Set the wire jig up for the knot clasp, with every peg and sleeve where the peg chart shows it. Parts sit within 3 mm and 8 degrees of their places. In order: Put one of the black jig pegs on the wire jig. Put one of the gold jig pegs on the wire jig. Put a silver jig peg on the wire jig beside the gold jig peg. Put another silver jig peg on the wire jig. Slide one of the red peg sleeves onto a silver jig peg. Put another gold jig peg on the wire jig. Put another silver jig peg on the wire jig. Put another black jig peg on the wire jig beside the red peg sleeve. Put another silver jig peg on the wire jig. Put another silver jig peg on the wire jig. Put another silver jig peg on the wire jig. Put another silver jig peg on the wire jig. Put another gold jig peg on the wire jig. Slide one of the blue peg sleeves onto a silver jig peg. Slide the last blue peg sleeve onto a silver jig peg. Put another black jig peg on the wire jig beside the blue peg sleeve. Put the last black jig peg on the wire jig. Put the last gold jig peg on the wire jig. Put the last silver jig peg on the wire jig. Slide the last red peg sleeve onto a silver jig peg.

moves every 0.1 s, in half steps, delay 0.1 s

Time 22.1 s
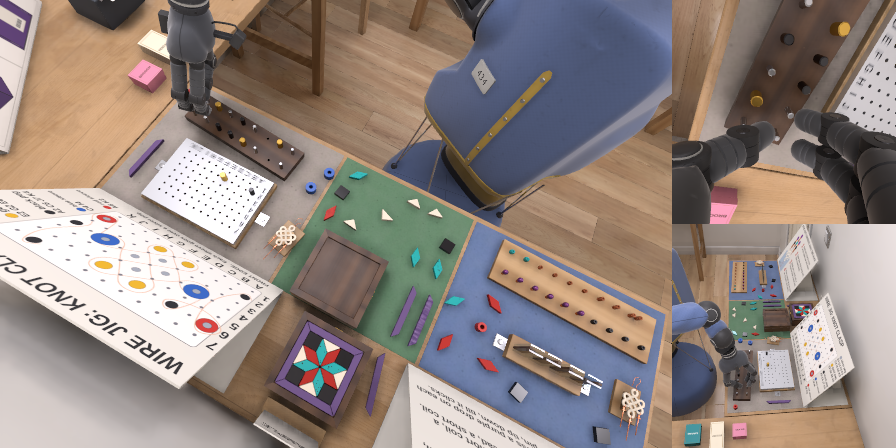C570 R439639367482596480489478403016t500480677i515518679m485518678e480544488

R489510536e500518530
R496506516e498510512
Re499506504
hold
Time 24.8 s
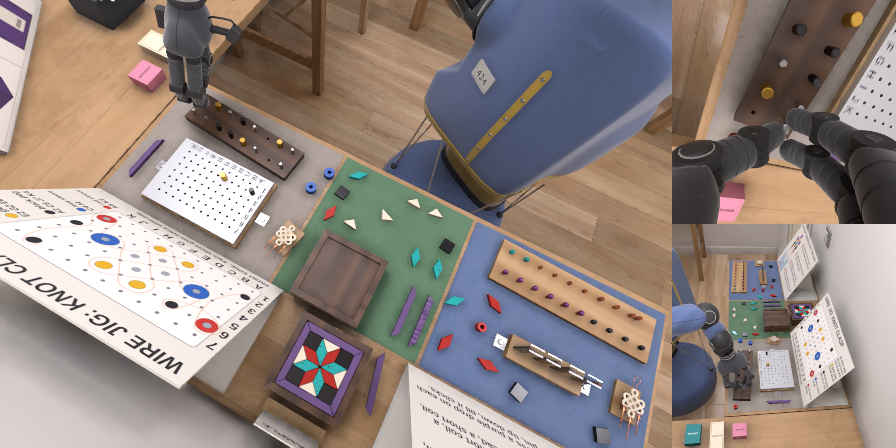C570 R438638365482597481488479403000t500490676i515511678m485507677e480544486

R524496392e483484405
R523496394e485488405
R521502399e485494410
R520508403e488500415
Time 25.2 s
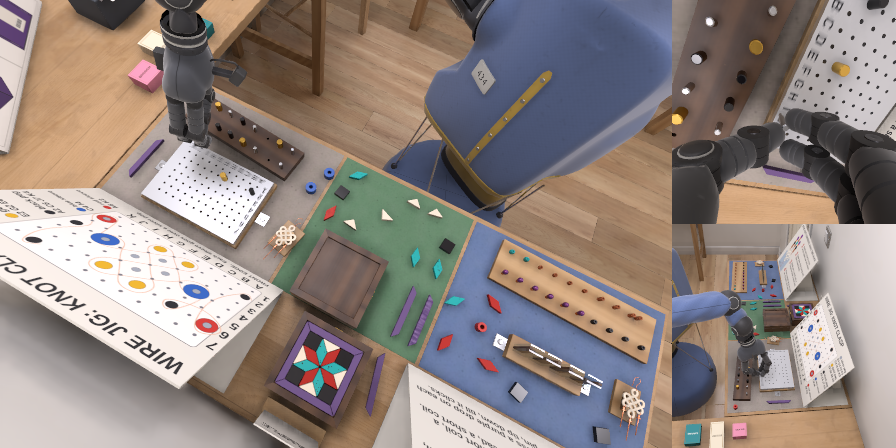C570 R443638342483597482488480403000t500489676i515510678m485507677e478538464

R515514427e487506436
R510520461e486512467
R505518487e488514492
R503508497e493510502
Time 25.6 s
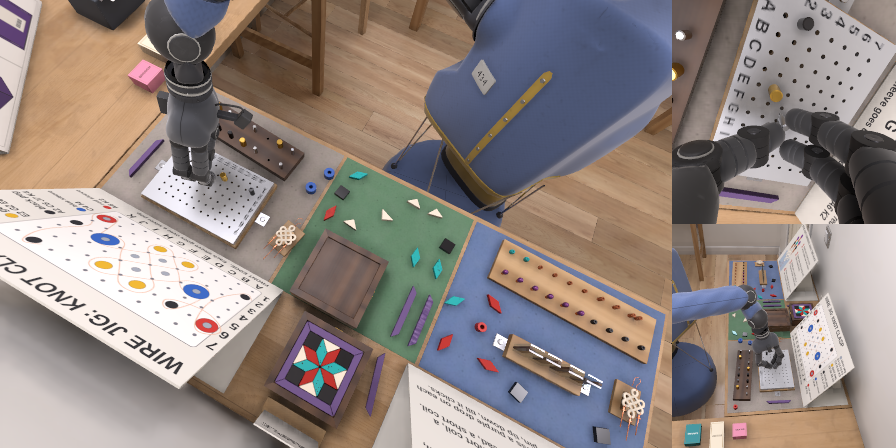C570 R446641327483597482488480403000t500489676i515510678m485507677e476538449

hold
hold
hold
hold
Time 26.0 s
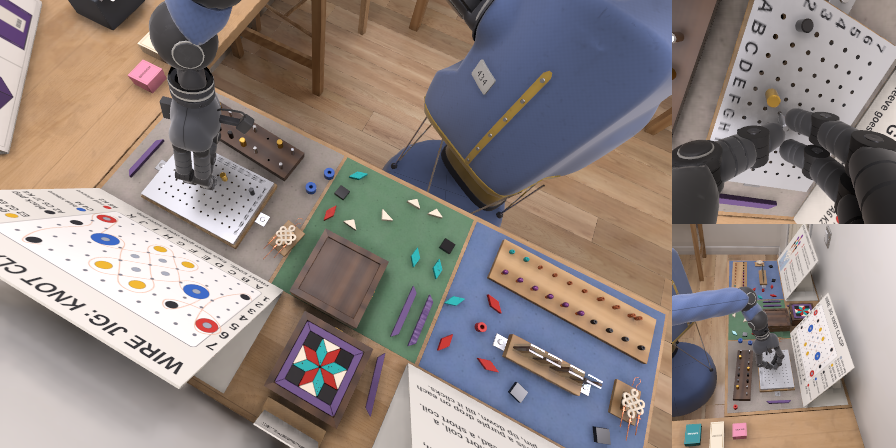C570 R446643326482597481488479403000t500489676i515510678m485507677e475539449

R503500499
hold
R503502499
R502502501
R502504501
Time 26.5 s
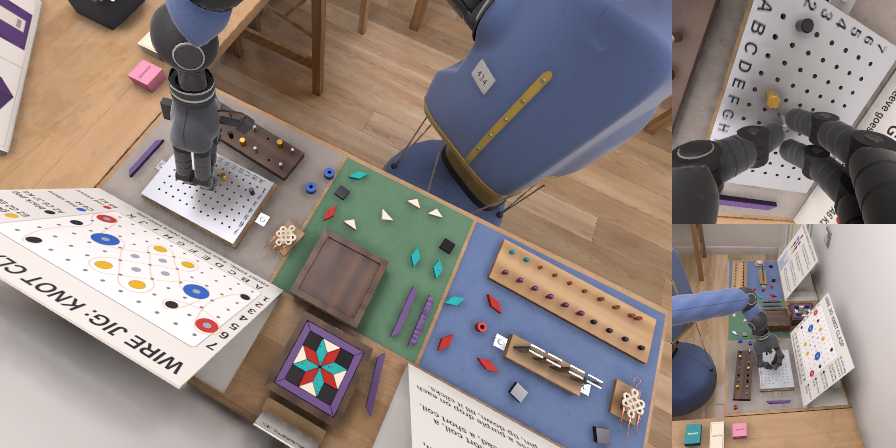C570 R446643326482597481488479403000t500489676i515510678m485507677e475539449

hold
hold
hold
R504498499t500501500i500498500
R504500499t500499500i500499500
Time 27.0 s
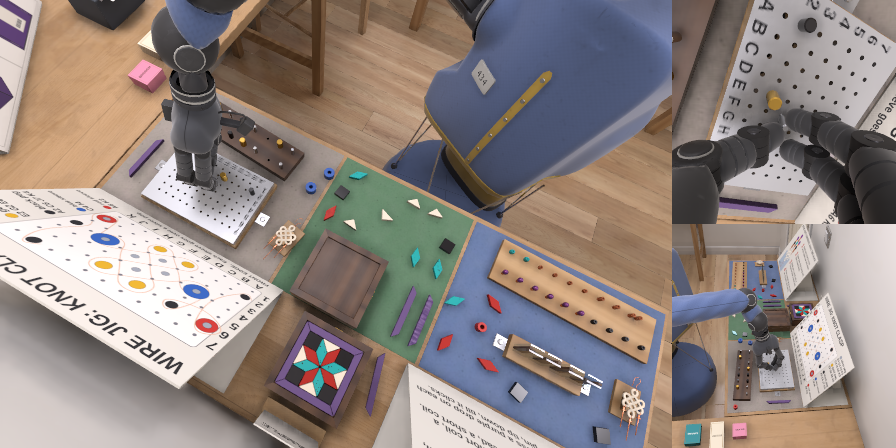C570 R446644326482597481488479403000t500489676i515510678m485507677e475540449

R503500499t500498500i500502500m500502500
Rt500497500i500503500m500503500
R503490499t500497500i500504500m500504500
R502480501i500503500
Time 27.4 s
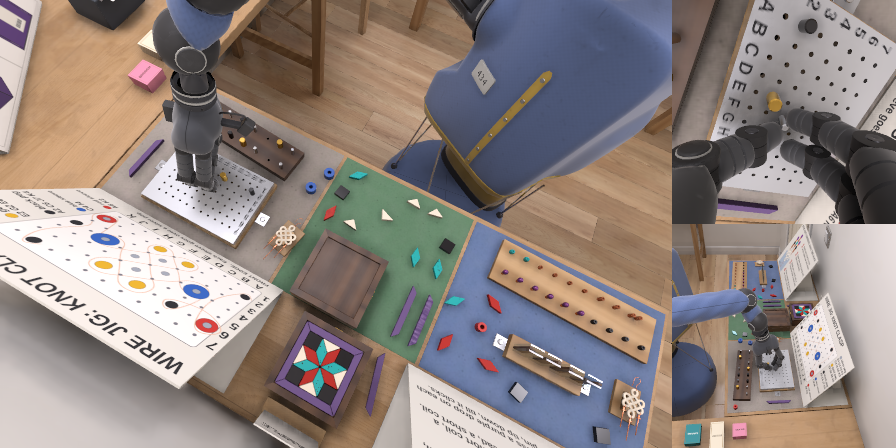C570 R446645326482597481488479403000t500487676i515512678m485508677e475540449

R500474511t500498500m500504501
R497472527m500504501
R491478554t500499500e506500555
R485486577t500499500e507506577
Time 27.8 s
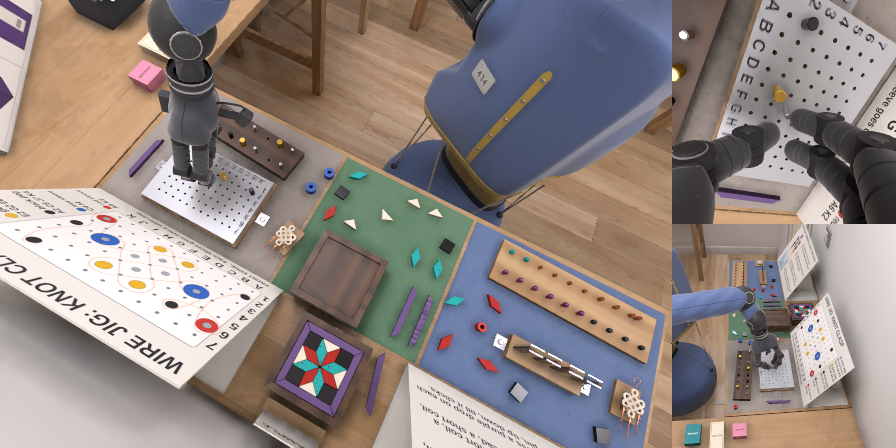C570 R445640329482597481488479403007t500485676i515515678m485512677e476539452

R482492591e505514589
R481496595m500501500e506518591
R482500591e505520587
R485504584e507522577
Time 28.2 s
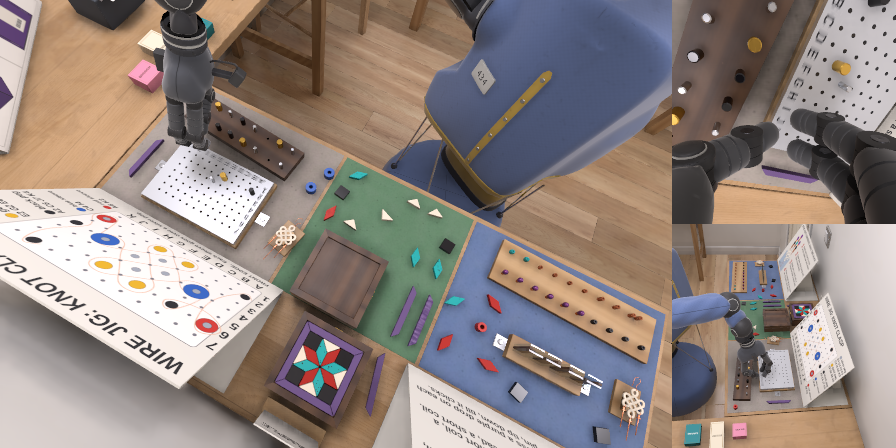C570 R441639347482596480489478403008t500484676i515515678m485514678e477540471

R489508562e504520554
R493510538e501516534
R499506515
hold
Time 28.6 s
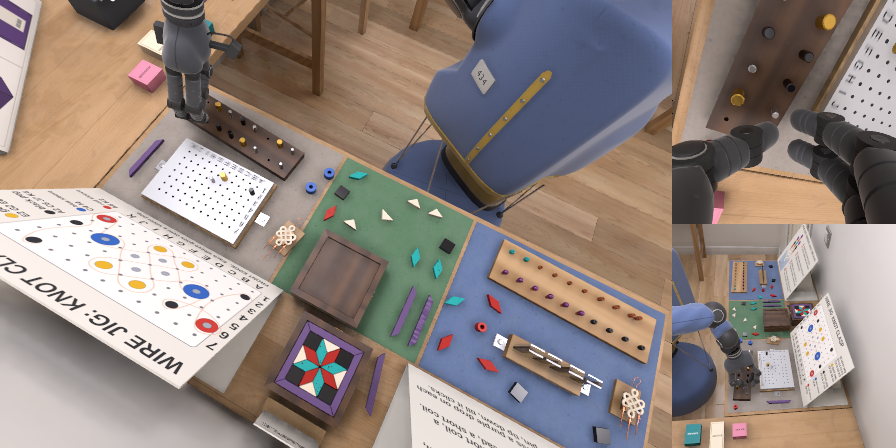C570 R438641361482596480489478403009t500484676i515515678m485515678e479544483

hold
hold
R502512501
R502526501
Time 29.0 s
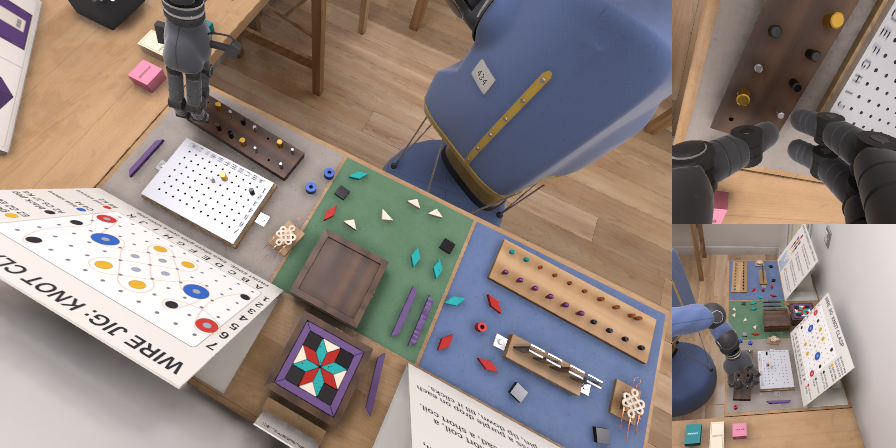C570 R438641362482597481488479403009t500484676i515515678m485515678e479544484

R501526498
R503514499
R504506499
hold
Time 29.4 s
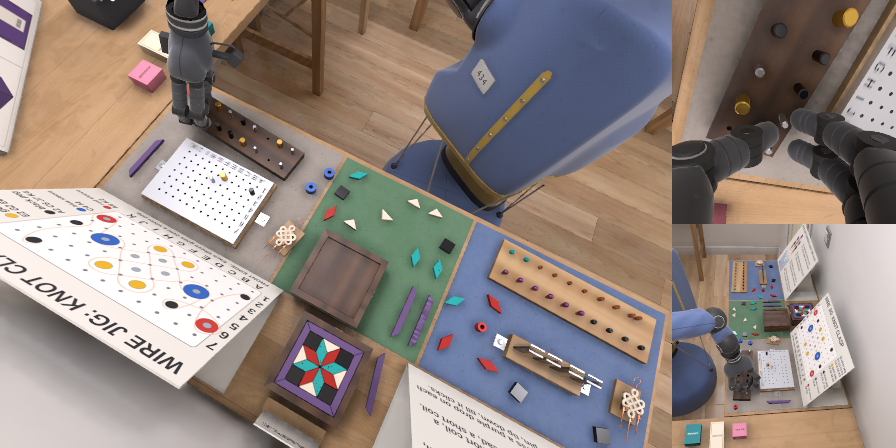C570 R438646362482597481488479403009t500484676i515515678m485515678e477547483

hold
Rt500499501
Rt500503501i500496500m500497501
Rt500504501i500495500m500496501
Rt500505500i500495500m500496500
R501498498t500505500i500495500m500494500
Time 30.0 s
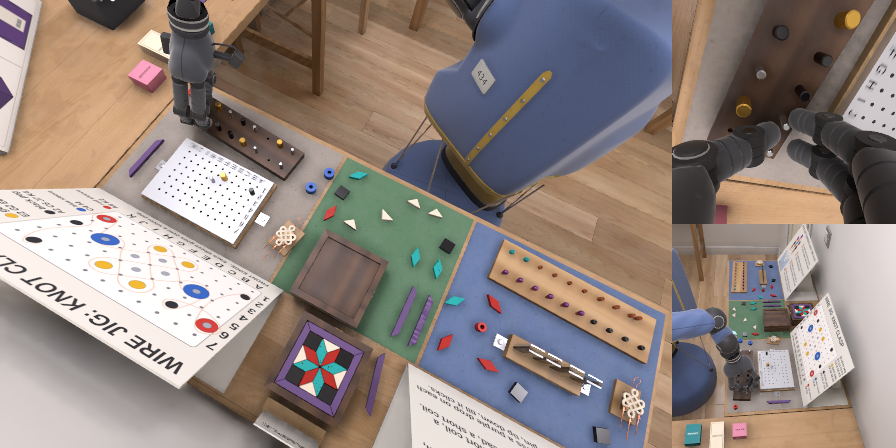C570 R438647362482597481488479403004t500486677i515512678m485513678e477547483

R501496498t500502499i500498499m500498499
R503484499t500503498i500497498m500497498
R503472499m500499499e508490503
R500462489500502500500t500504499i500496499m500498500e509484493
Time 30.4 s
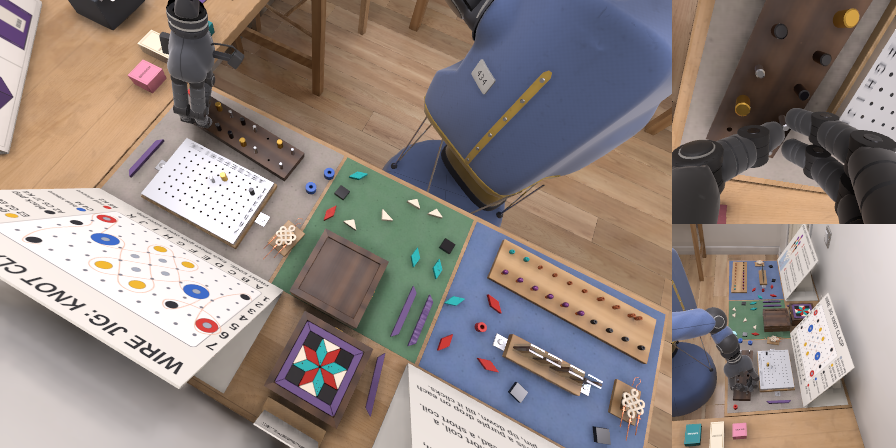C570 R438646362482597481488479403000t500489677i515511678m485509678e477547483

R494462475500506500500e502484475
R483468445500512500500t500503500e494482440
R474480418500516500500e485482410
R471496409500518500500e482492402
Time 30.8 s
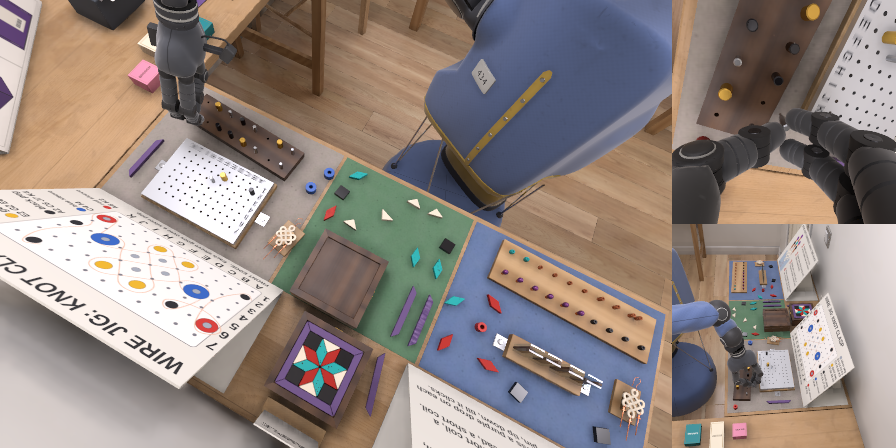C570 R436638356482597482484479404000t500490677i515511679m485507678e478542477

R475508421499516502500e480502414
R486518450499510502500e483510447
R495520477499506502500
R499514496i500495498
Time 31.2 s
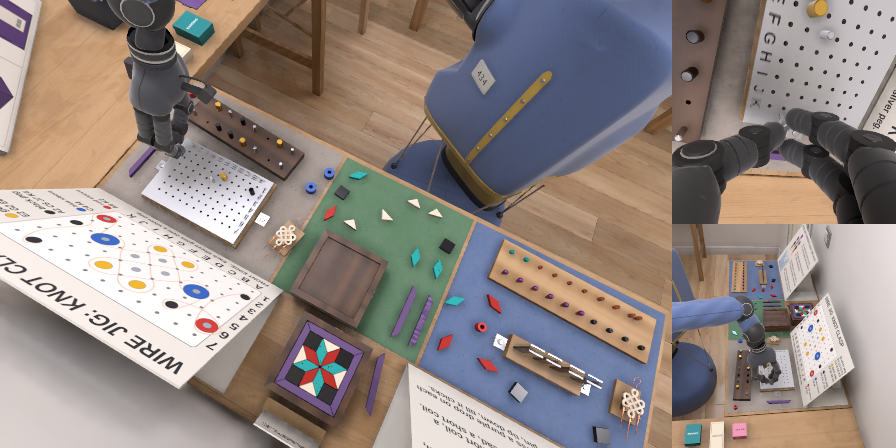C570 R430640340480597485473480406000t500490677i515511679m485507678e475540458

R503502499
hold
hold
hold
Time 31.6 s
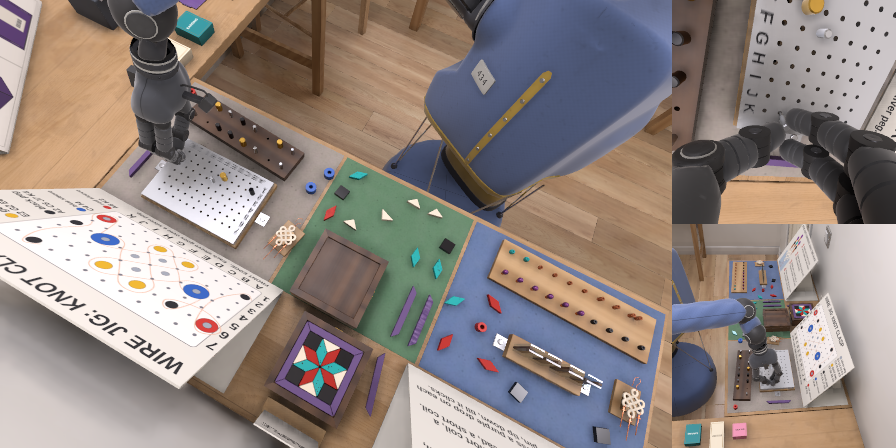C570 R430642339480597484472479406000t500490677i515511679m485507678e474541457

R502500501
hold
R503502499
R503502499
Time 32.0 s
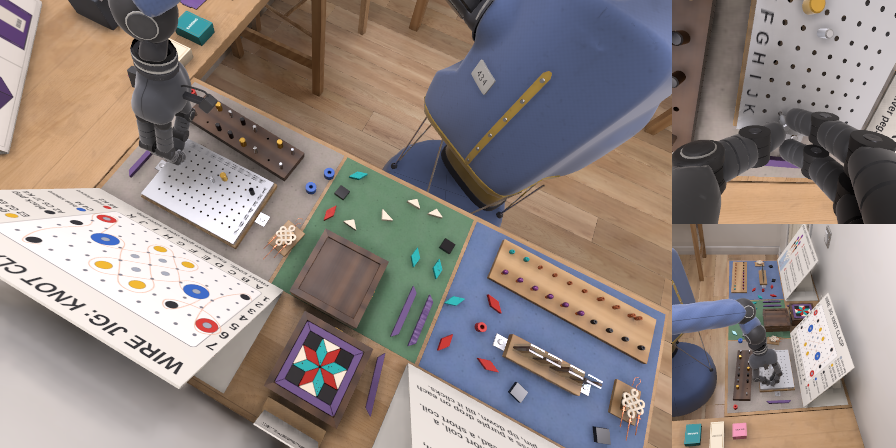C570 R430643339480597484472479406000t500490677i515511679m485507678e474542458

R504502499
R504500499
hold
hold
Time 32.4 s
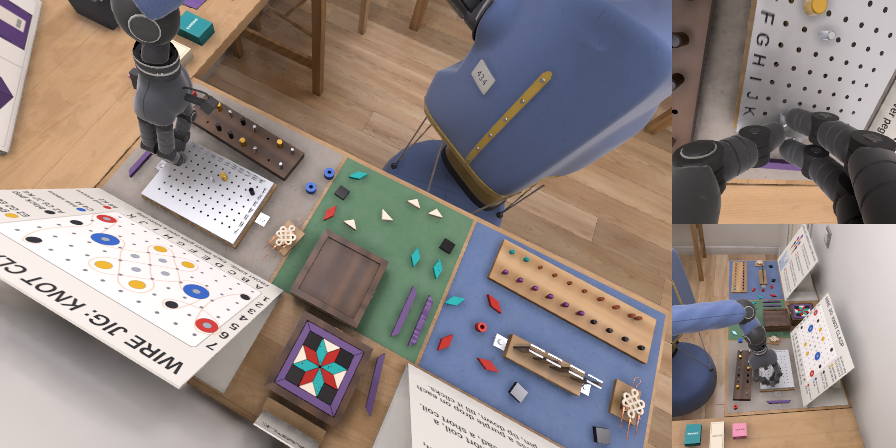C570 R430644339480597484472479406000t500490677i515511679m485507678e474542458

R502500501t500501499i500497499
R502502501t500499500i500499500
R503502499t500498500i500502500m500502500
R503498499t500497500i500503500m500503500
R503490499t500496500i500504500m500505500
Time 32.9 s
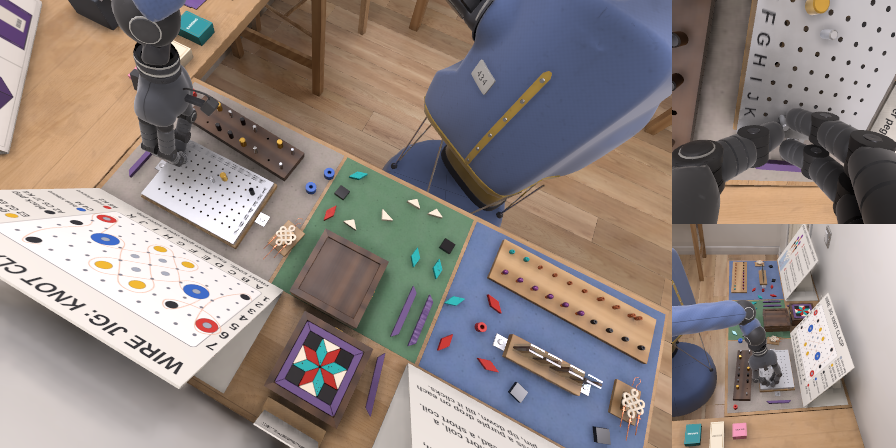C570 R430645339480597484472479406000t500488677i515511679m485507678e473543458

R502480501500502500500t500493500i500508500m500509501
R502468511501508498500t500492500m500511501
R501462528504514495500i500506499e512486508
R499466555505520491500m500505500e513486522
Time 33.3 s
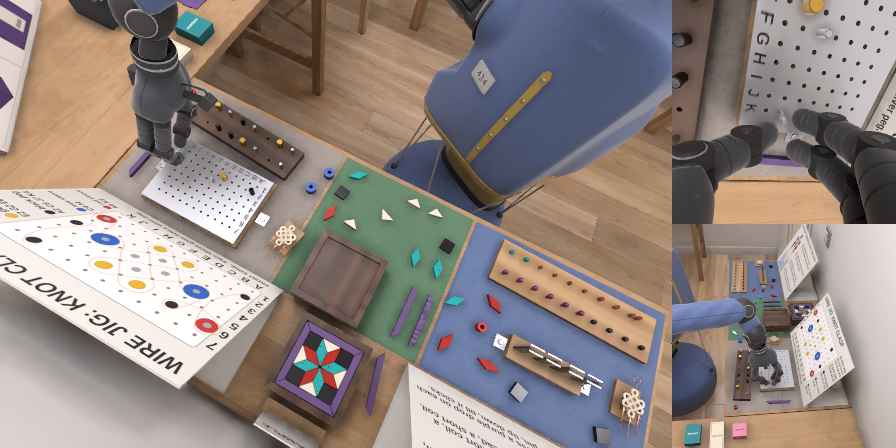C570 R430641340480597485470479407012t500482677i515518679m485515678e474541458

R502478579506526489500e510496538
R501488594507528487500e505504546
R500494596507528486500e503510546
R498500595507530486500e502514547
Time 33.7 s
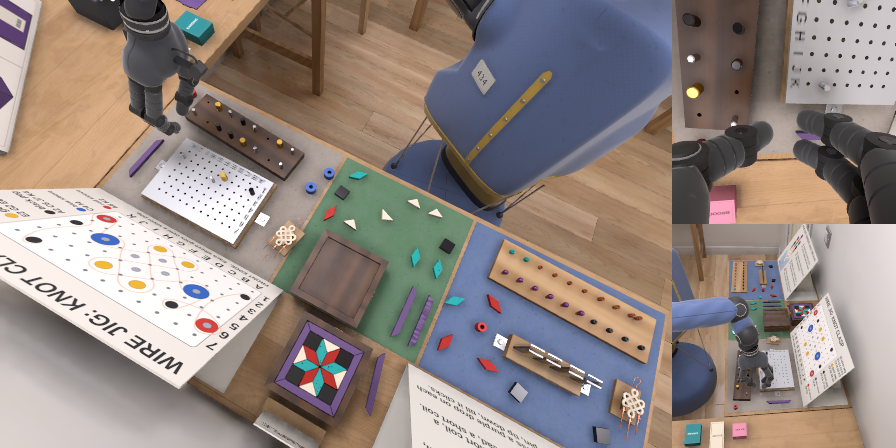C570 R430636356485599491453485413019t500479677i515521678m485520678e477540467

R499504591507530487500e503514546
R499520585507528487500e510502538
R499534570505526487500e507502528
R500536540503520491500e495512513
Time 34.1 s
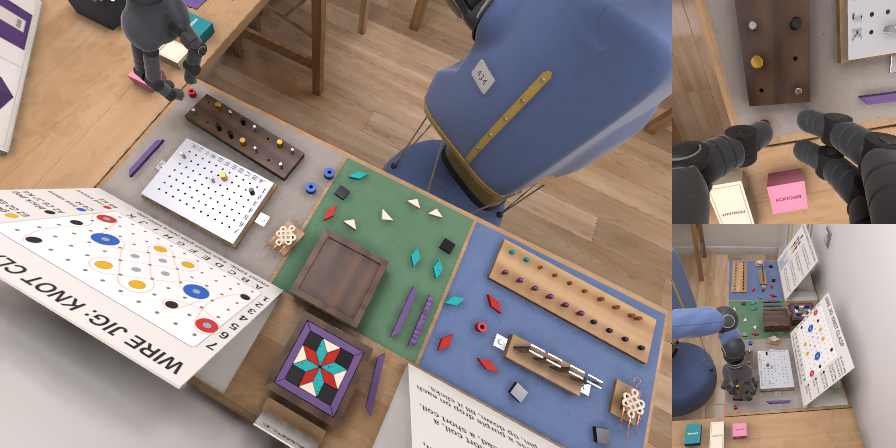C570 R429639376494600497434494425020t500479677i515521678m485520678e479541478

R501532515502512494500e487518502
R501518504503506497500e489512496
hold
R503494499500500500500
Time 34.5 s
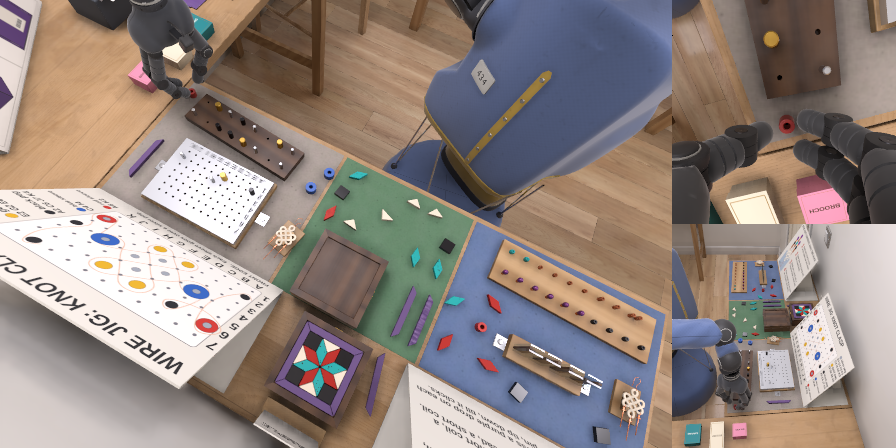C570 R428646381499600499426499432020t500479677i515521678m485520678e478543479

hold
R503498499
R503498499
R503506499
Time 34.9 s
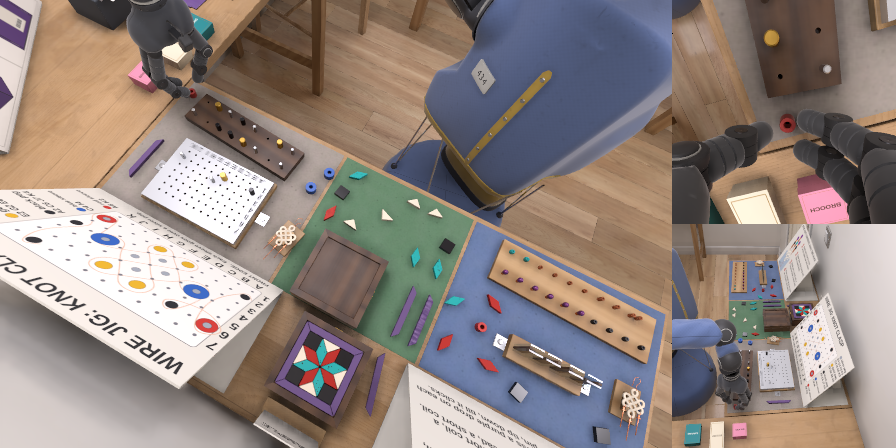C570 R429646381500600499426499432020t500479677i515521678m485520678e478543479

R503520499
R503528499
R503524499
R503514499
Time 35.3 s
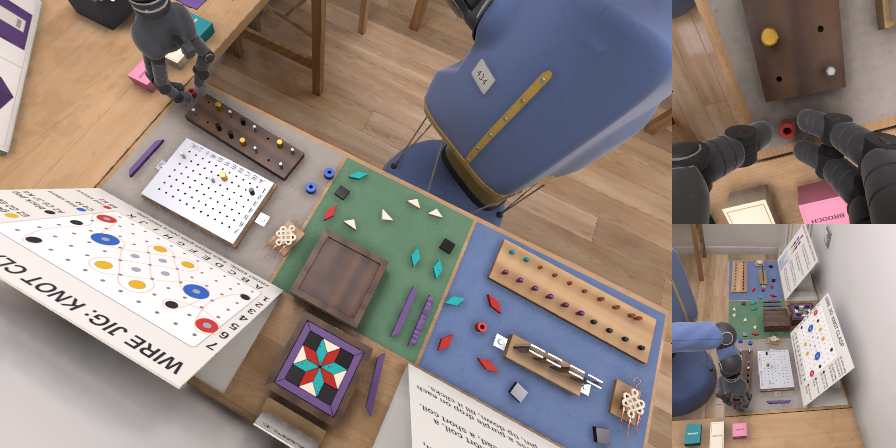C570 R428650381500600499426499432020t500479677i515521678m485520678e476545480

hold
Ri500499500
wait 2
Rt500506500i500496500m500495500
hold
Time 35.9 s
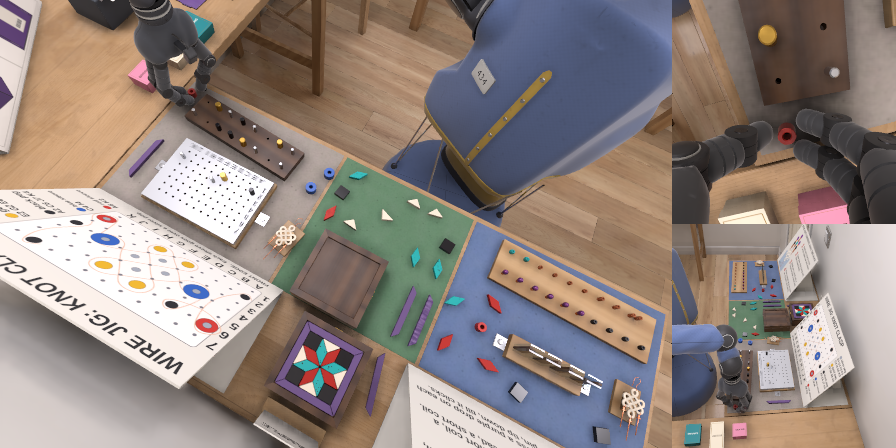C570 R429651381500600500426499432018t500479677i515519678m485519678e476546479

Ri500496501m500495500
Rt500506500i500496501m500494500
Rt500506500i500495500m500495500
Ri500494500m500499500
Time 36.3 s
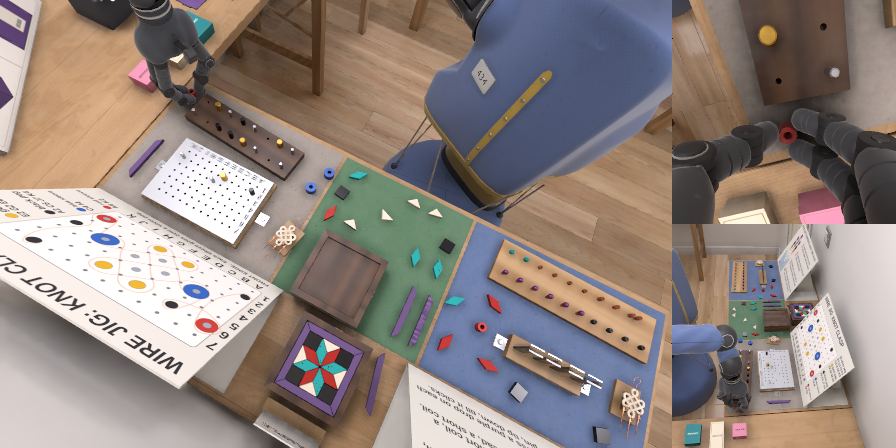C570 R429651381500600499426499432007t500485677i515515679m485513679e476546479

Rt500502499i500498499m500498499
Rt500504497i500497498m500496498
Rt500507496i500496497m500493497
Rt500509496i500494497m500493497
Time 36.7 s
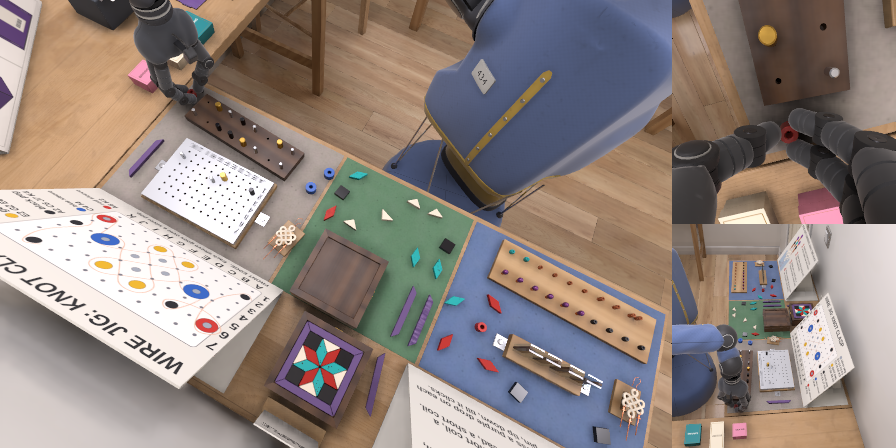C570 R428652381500600500426499432005t500486677i515513678m485513678e476546479

R504490499i500495498
R504478499
R503464499e510486497
R502456494e512480491
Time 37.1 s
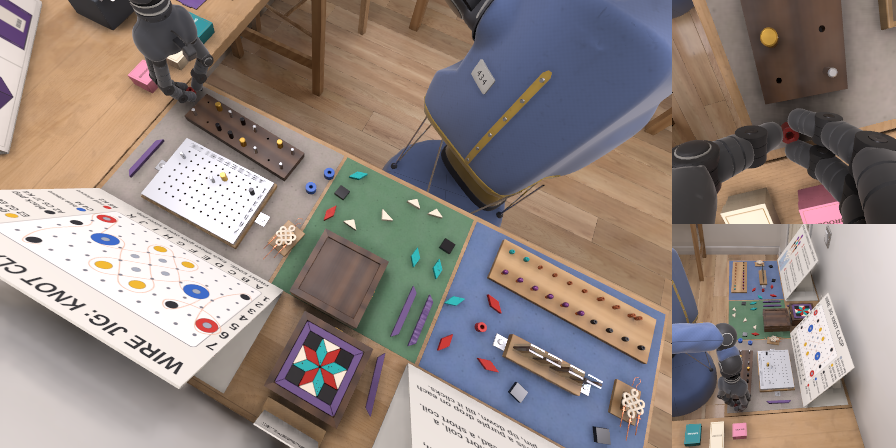C570 R429649381500600499426499432003t500488676i515513677m485512678e476546480

R504450478e510478478
R506442453e507474456
R507450426e501474430
R510470406e492482414
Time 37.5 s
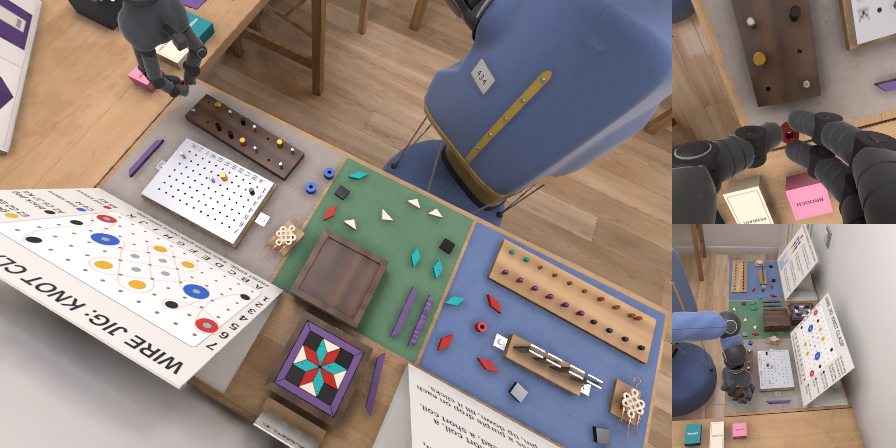C570 R429638374500600499426499432003t500488676i515513677m485512678e479540475

R509488397e486492408
R509496397e485498410
R510500400e487502412
R511506404e487508417
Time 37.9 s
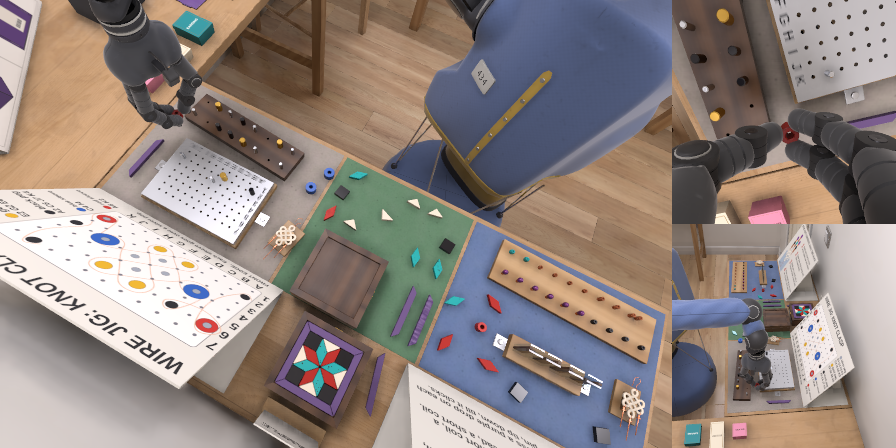C570 R431636353500600500426500432003t500488676i515513677m485512678e478536455

R510514425e489514437
R506520453
R503516480
hold
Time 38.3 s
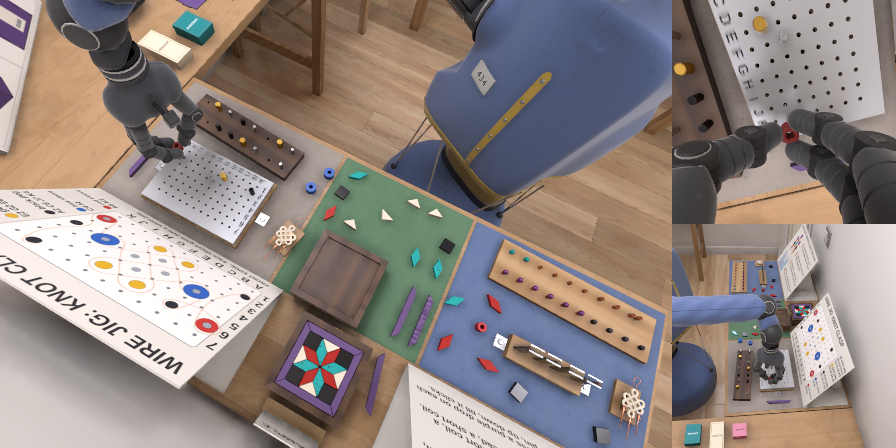C570 R432640339500600500426500432003t500488676i515513677m485512678e476538441

hold
R503498499
hold
R502500501
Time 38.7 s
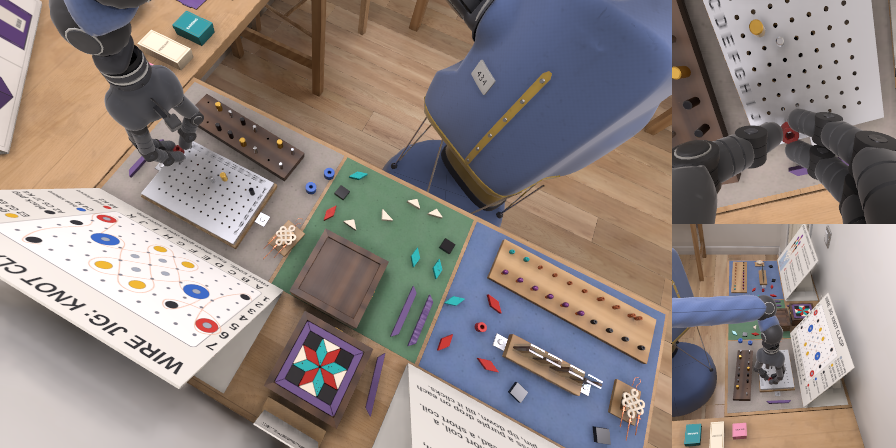C570 R432641338500600500426499432003t500488676i515513677m485512678e476539440

R503500503
R503502503
R504504501
R503508499
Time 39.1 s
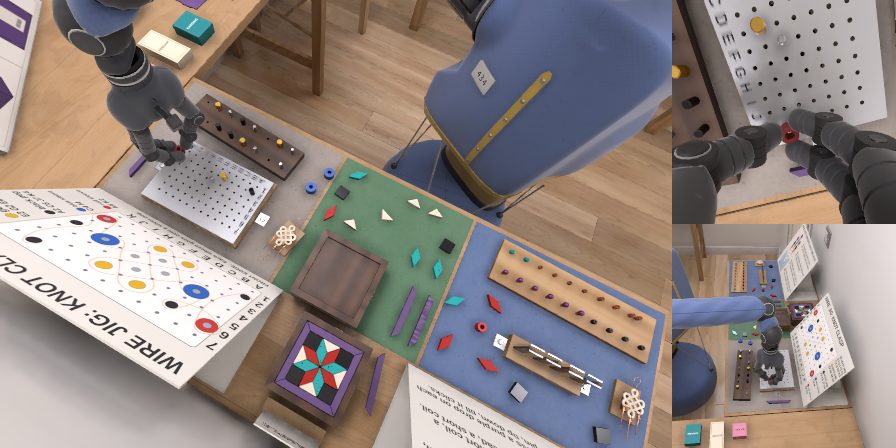C570 R432642339500600499426499432003t500488676i515513677m485512678e475539441

R503512499
R503514499
R502512501
R502508501
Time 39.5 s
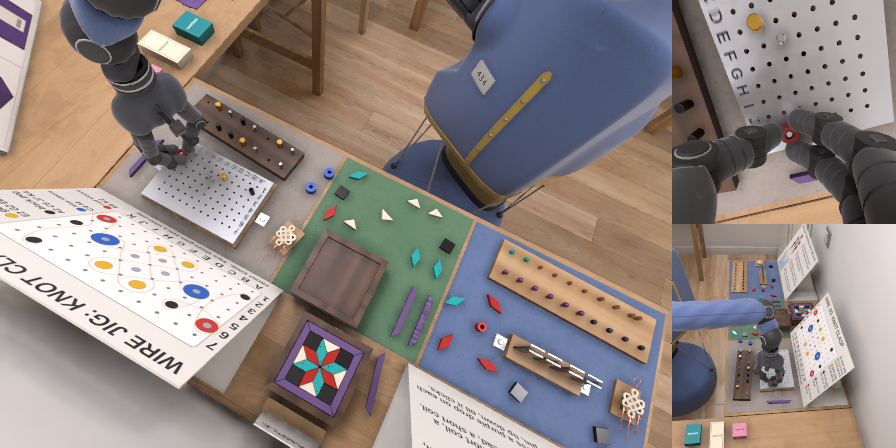C570 R432645339500600499426499432003t500488676i515513677m485512678e474541441

hold
hold
hold
R503498499t500503499i500498500m500496499
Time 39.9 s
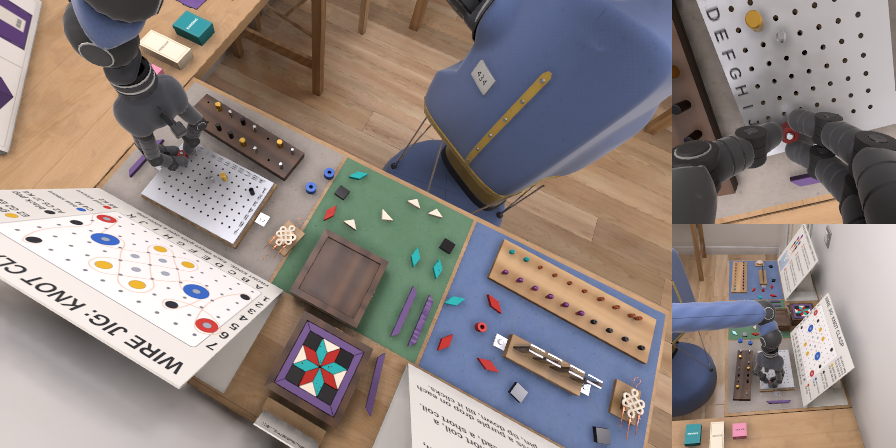C570 R432646339500600499426499432003t500488676i515513677m485512678e473541441

Rt500499500i500499500m500499500
Rt500498500i500501500m500502500
R503494499t500497500i500503500m500503500
R504486499t500497500i500504500m500504500
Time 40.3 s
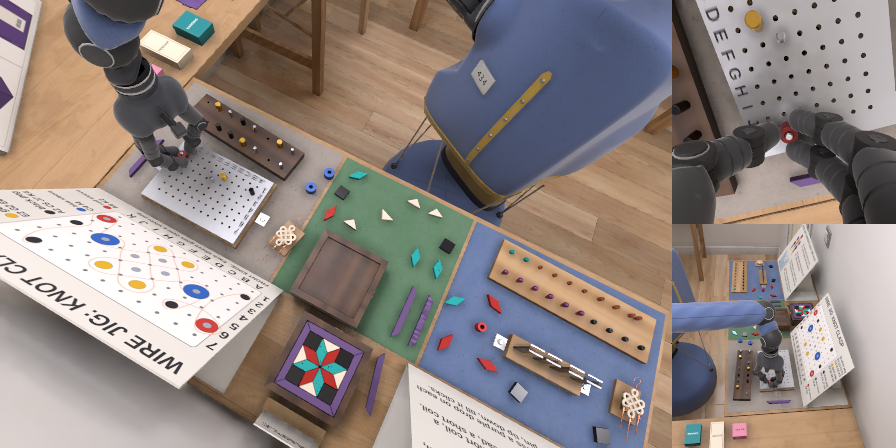C570 R432646339500600499426499432006t500485676i515513678m485513678e473541441

R504478501t500494500i500507500m500506500
R506472506499500502500m500505500
R509470516501500504500t500496500i500503500e513482517
R518474540499500510500e515480548
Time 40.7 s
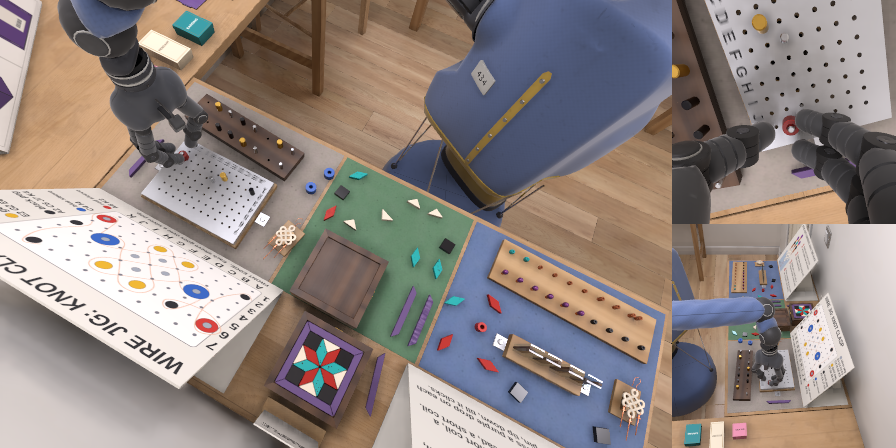C570 R433642340499600499426498432017t500480676i515520678m485519678e474540442

R528482565498500516500e515486582
R536490585498500518500e517494602
R538494590498500518500e518500604
R537498586498500518500e519504600
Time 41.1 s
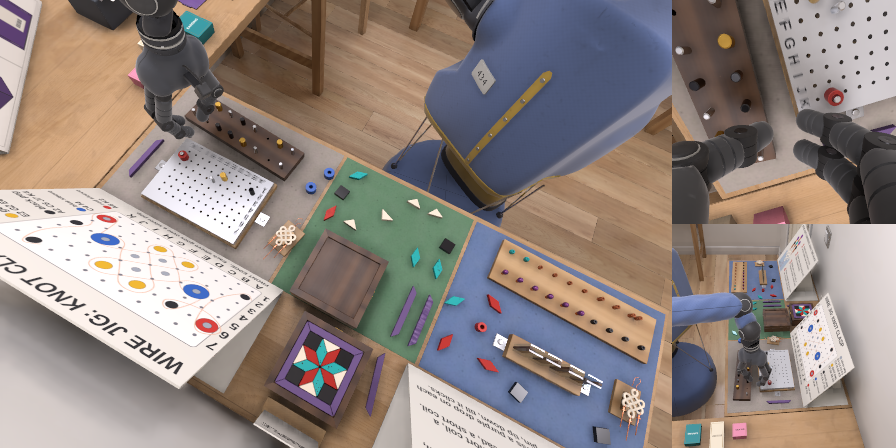C570 R438639355487599497427488433019t500479676i515520678m485520678e479536459

R534504578498500516500e518506587
R526508558500500513500
R517510536501500509500
hold
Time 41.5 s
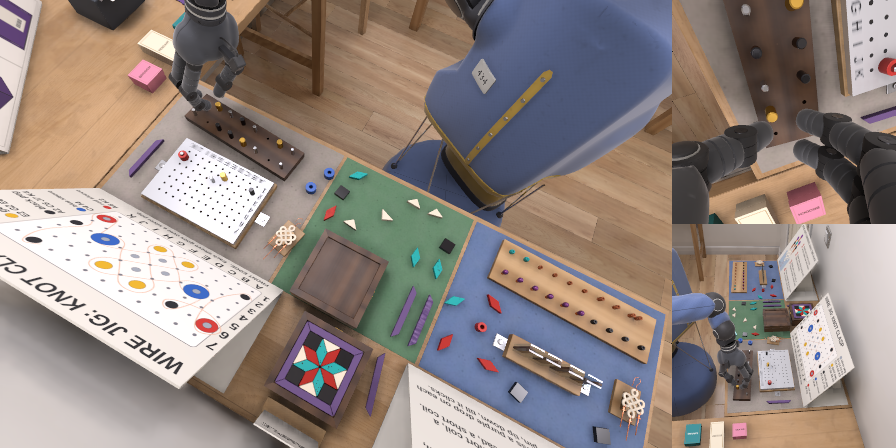C570 R444640370475597495429479433019t500479676i515520678m485520678e483537478

R503500503
hold
hold
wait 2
R503512499t500501500i500499500m500499500
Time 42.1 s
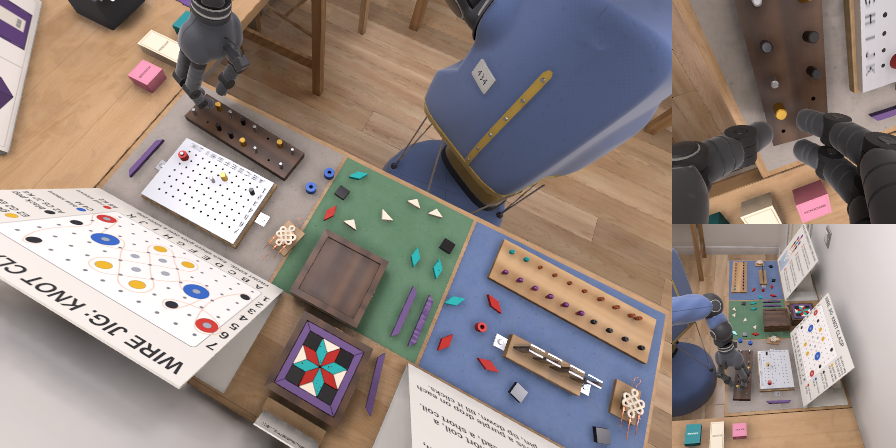C570 R444641371475597496429479433019t500479676i515520678m485520678e483537480

R504526499t500504499i500497499m500497499
R503526499t500501500i500499500m500499500
R503516499t500503499i500498499m500497499
R504506499t500500501i500501500m500499500
